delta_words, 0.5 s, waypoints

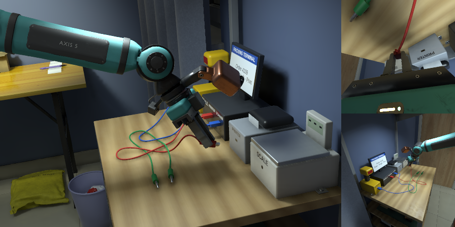R 52 436 915, 50 85 -16, 29 0 96, 17. Camera 1338, -3 37 93, 100 9 0

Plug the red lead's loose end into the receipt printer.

R right 17 down 21 away 51 ccw 30 close 9
